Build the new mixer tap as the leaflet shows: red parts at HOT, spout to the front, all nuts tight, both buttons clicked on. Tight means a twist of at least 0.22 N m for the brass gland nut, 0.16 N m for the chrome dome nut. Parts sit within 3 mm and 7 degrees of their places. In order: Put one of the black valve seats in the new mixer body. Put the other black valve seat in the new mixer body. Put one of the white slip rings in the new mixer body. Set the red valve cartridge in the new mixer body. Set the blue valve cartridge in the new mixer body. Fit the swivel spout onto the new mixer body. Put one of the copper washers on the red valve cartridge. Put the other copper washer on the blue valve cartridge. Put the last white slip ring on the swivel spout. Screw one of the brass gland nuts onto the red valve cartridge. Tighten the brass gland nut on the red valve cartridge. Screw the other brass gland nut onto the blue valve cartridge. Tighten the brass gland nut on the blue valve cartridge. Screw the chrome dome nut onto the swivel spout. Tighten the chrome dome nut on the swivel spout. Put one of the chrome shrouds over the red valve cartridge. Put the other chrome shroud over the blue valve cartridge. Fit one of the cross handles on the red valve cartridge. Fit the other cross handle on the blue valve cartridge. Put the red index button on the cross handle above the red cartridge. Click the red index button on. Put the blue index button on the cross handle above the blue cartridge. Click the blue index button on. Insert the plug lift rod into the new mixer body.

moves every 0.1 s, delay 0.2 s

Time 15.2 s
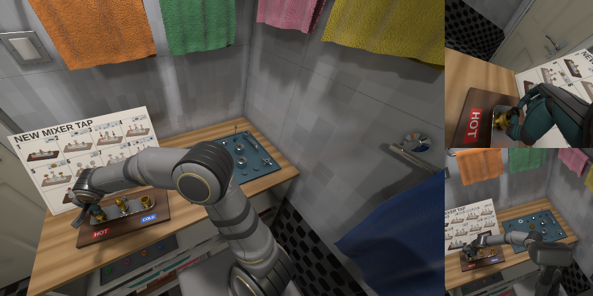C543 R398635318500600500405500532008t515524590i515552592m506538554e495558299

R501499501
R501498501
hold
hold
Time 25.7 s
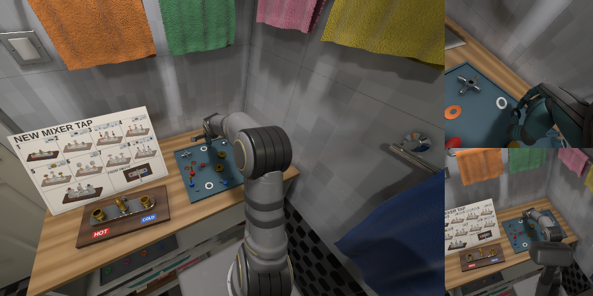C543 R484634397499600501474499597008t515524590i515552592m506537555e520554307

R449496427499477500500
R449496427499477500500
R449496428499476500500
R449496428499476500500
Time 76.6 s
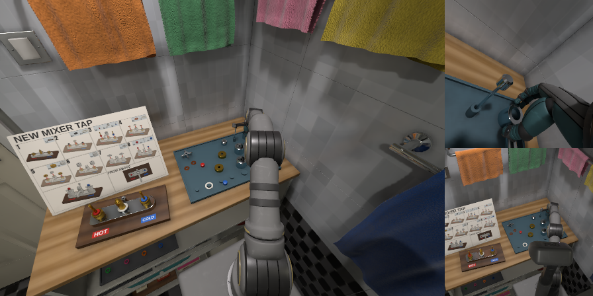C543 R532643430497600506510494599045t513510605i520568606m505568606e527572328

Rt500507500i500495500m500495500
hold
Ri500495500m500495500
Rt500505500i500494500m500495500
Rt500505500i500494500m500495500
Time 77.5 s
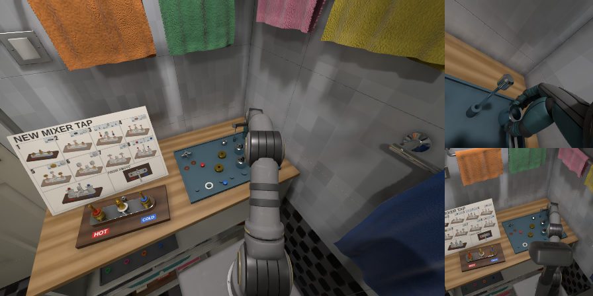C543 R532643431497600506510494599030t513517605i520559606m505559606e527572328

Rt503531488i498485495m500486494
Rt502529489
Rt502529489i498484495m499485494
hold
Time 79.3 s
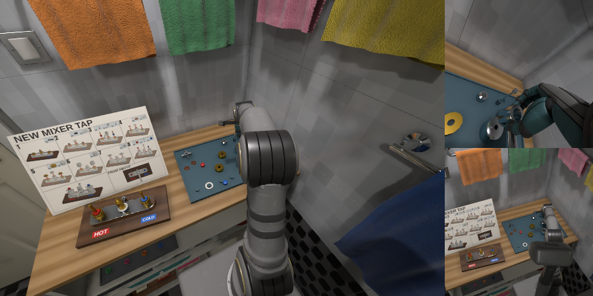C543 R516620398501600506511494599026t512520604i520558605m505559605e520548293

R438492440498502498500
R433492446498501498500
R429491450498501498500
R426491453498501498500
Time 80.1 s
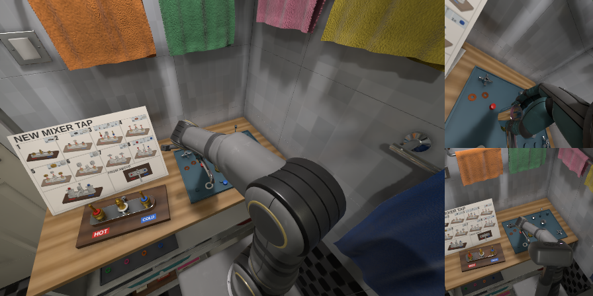C543 R478615364504600503514497599026t512520604i520558605m505559605e523546278

R427491455498502498500
R426492455t504530488
R427491455498501498500
R427492455498501498500
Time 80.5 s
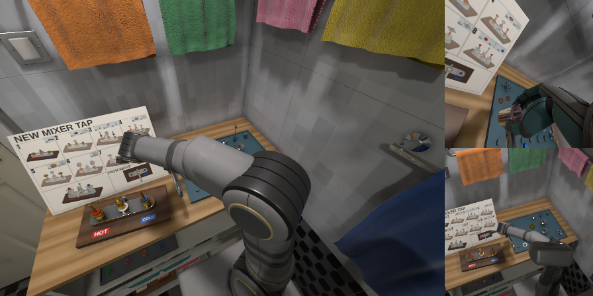C543 R452612347507600501516498599026t512520604i520558605m505559605e512547283

R430492457
R434495460498501499500
R446500467
R458506475
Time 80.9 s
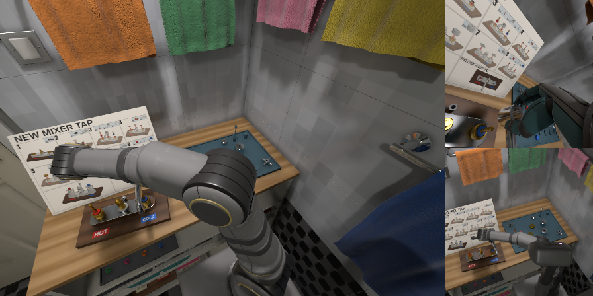C543 R429610332509600500517499599026t513520604i520558605m505559605e496554288

R477511488499500500500
R492512497
R501509502
hold
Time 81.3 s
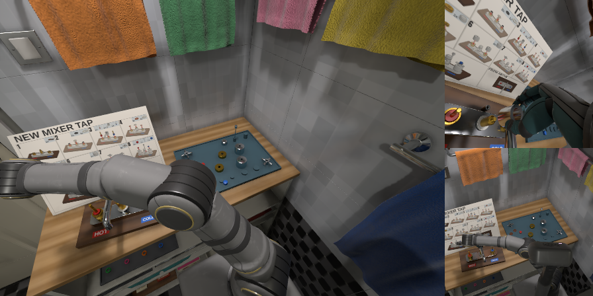C543 R416612324510599498518500598026t513520604i520558605m505558605e487560288

hold
hold
hold
hold
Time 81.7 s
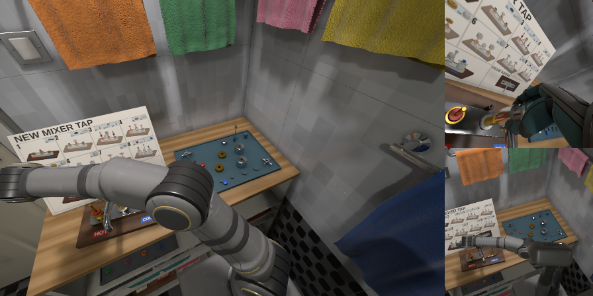C543 R416614325510599498517500598026t513520604i520558605m505558605e487559289

hold
R502499502
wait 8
Rt502530488
R501503501499501499500
R501512502497504498500
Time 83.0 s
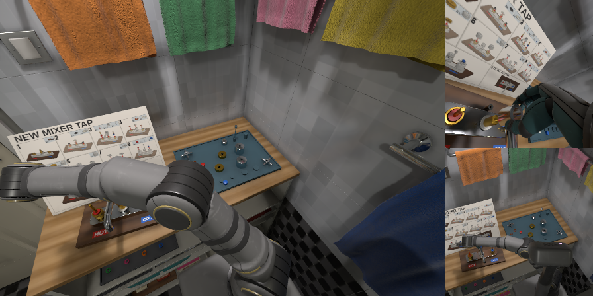C543 R416614325510600498517500598026t513520604i520558605m505558605e488559289

R501520502497505498500
R501522502497504498500
R501518501
R501512501
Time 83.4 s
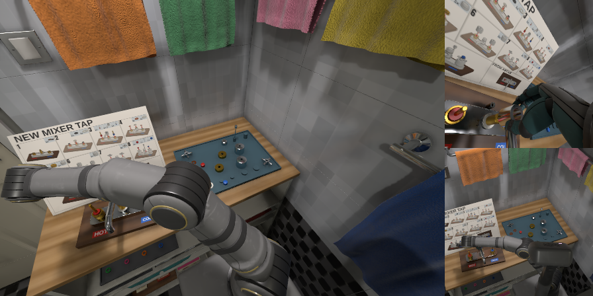C543 R416619325512599495522502598026t513520604i520558605m505559605e485561290

R501507501
R501504501
R501502501
R501502500
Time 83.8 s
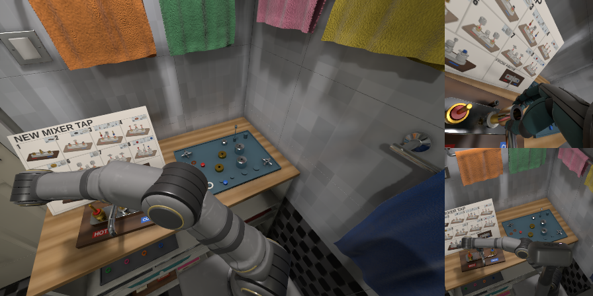C543 R416623325512599495522502598026t513520604i520558605m505559605e485562290

R501503500
R501505500
R501507501
R500508501
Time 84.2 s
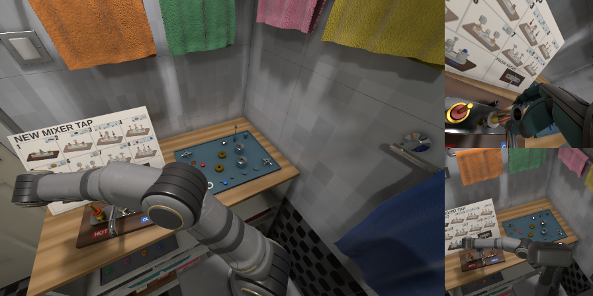C543 R416623325512599495522502598026t513520604i520558605m505559605e484562290

R500509501
R500509501
R501509501
hold
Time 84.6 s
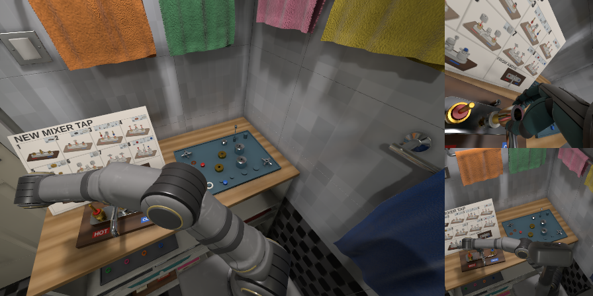C543 R416625325512599495522502598026t512520604i520557605m505558605e484562290

hold
R501505500
hold
hold
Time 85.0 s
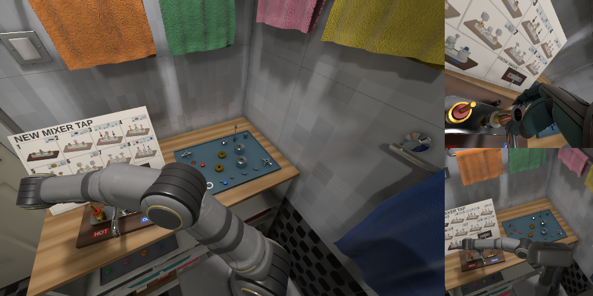C543 R416626325512599495522502598026t512520604i520557605m505558605e484562290

R501503500500500500500t502517495i499492498m500492497
R501500500t500502500i500499500m500499500
R501494500501500502500t500499500i500501500m500501500
R502488500501500505500t500499500i500502500m500502500
R503483500503500508500t500499500i500502500m500502500
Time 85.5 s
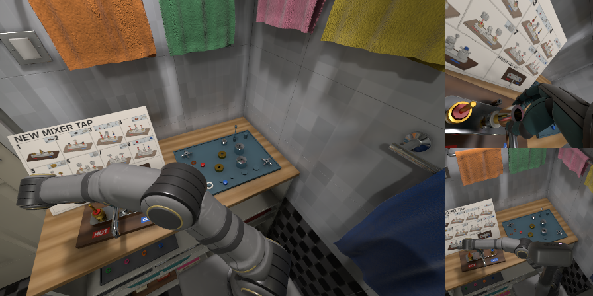C543 R416626325512599495522502598027t511518604i520558605m505559605e484562290

R503482500504500510500t500498500i500502500m500502500
R503486501504500509500t501494500i500505500m500505500
Rt501496500i500504500m500503500
Rt501498500
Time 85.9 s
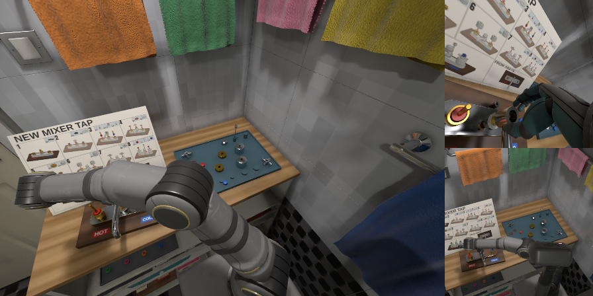C543 R417622325505600498522501598032t511516605i520560605m505561605e488559289

Rt501501500
hold
hold
R502502499503500503500t500506500i500495500m500494500
R503504497506500505500t500511500i500489500m500489500
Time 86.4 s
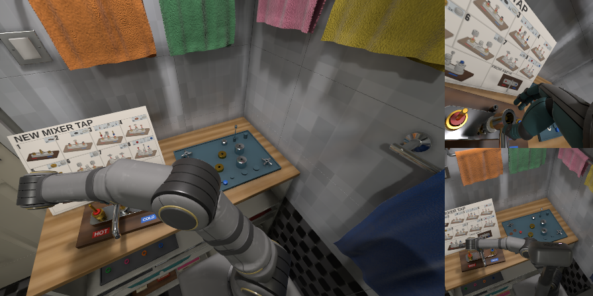C543 R417620325500600500522500598038t513514605i520564605m505564605e490557288

R504504497506500505500t500504500i500499500m500498500
Ri500499500m500499500
Rt500504500i500496500m500497500
R501500501t500503499i499497499m500497499
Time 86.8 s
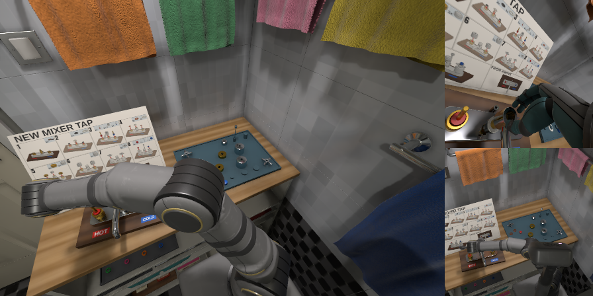C543 R417621324495600506522496597027t513520605i520559605m505559605e492556286

R500502501t500508498i499496499m500496498
R500504501t500501500i499500500m501500500
R499505503497500498500t500502500i500499500m500499500
R498505504494500495500t500505499i500497500m500497500
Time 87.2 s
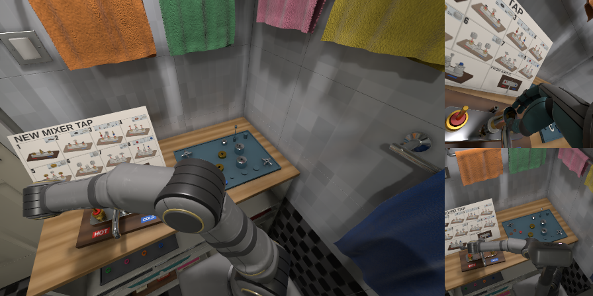C543 R417622324495600506522495597017t513525604i519555605m505555604e492556286

R498508504494500495500t501509498i500495499m500496499
R498512503
R499515501498502498500i500497500m500498500
R500518500498503499500t500504499i500498500m500499501
